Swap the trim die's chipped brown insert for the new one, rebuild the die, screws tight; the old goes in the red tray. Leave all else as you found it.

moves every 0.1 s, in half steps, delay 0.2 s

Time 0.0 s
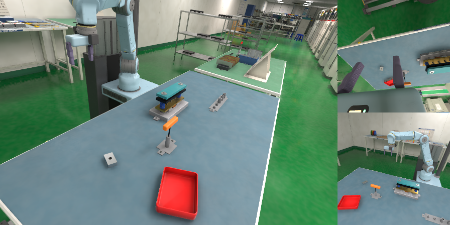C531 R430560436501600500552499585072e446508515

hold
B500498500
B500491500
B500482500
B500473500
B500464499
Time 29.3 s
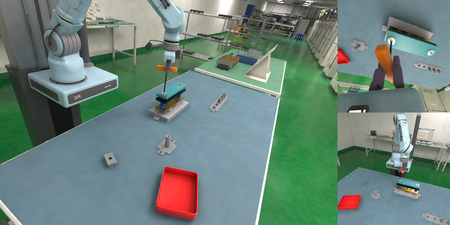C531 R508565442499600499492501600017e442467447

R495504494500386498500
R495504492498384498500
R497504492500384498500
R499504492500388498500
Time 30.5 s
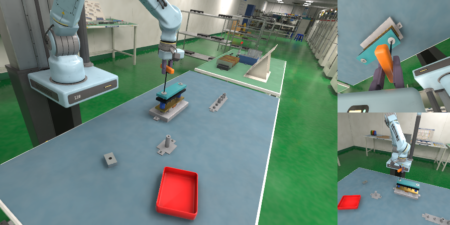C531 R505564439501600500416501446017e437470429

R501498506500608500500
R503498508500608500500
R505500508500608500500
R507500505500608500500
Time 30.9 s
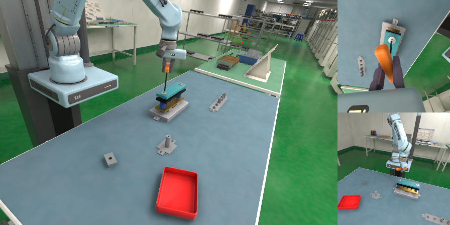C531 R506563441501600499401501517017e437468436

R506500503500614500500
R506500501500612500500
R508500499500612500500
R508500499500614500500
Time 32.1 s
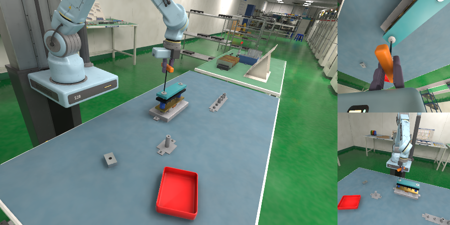C531 R509563440498600501593501537017e444467455

R495500492502616498500
R495500494502620498500
R494500497500618500500e503498524
R492500497500618500500
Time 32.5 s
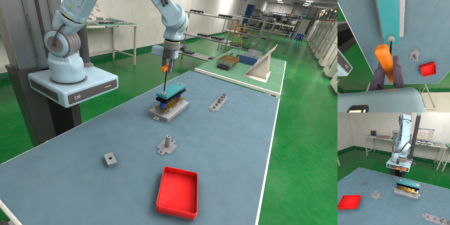C531 R509563438500600502587501451017e445467461

R492498497500616498500
R494500501500592498500
R496502502500546500500
R498506500
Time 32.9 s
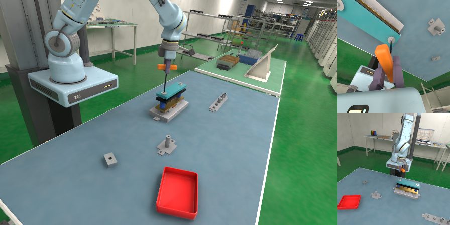C531 R507563438501600501518501402017e446467467

R500510498
R500512500500500500500
hold
hold
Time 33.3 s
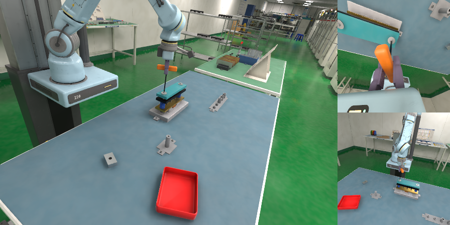C531 R507565438501600501498501400017e447468469

R504504500500450500500
R508504501500400500500
R508504501500382502500
R508504503500380502500
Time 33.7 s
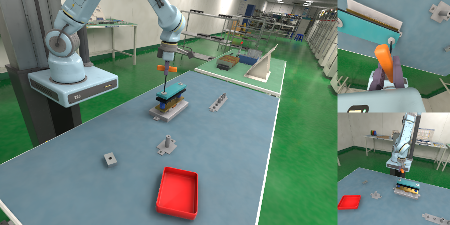C531 R507565438501600501511501401017e447468468

R507504505500380502500
R505504508500378500500
R503504508500380502500
R503504508498378502500
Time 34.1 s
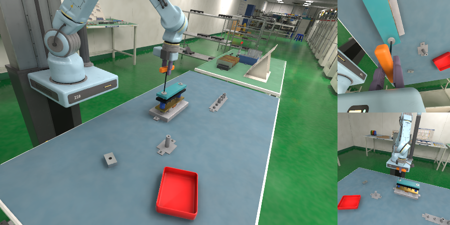C531 R509565438500600502584501446017e446468460

R501504508498380502500
R497504506500380500500
R497504506500378500500
R495504507498378502500
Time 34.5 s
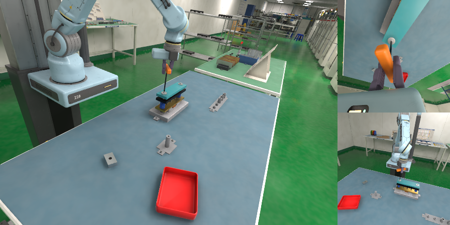C531 R510565440498600501595501530017e445468455

R494504505498378500500
R492504503498378500500
R492504501498382500500
R492504499498384500500
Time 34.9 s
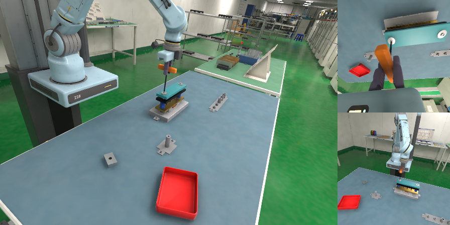C531 R509565442498600500535501593017e443468449

R494504497500384500500
R493504495500386500500
R495504494500384500500
R495504494500384498500
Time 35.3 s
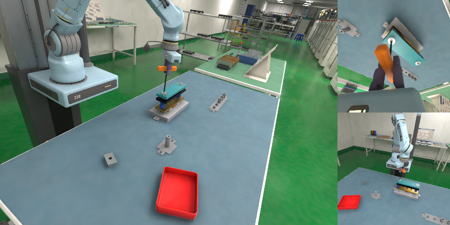C531 R507565442499600499452501588017e441468443

R497504492500386498500
R499504492500388498500e489512457
R501504492500390498500
R503504492500388498500
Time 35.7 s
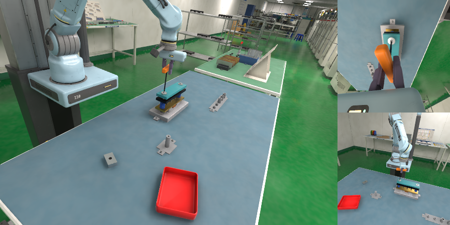C531 R505565441500600498402500522017e439468436

R503502494500406498500
R504494496502448498500
R502488500502500498500
R503488506500556498500
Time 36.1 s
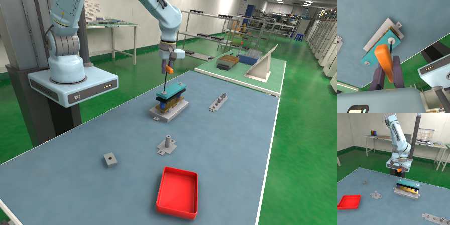C531 R505565439501600499414500448017e437471429

R501492508500592498500
R501500508500606500500
R501500506500608500500
R503498508500608500500
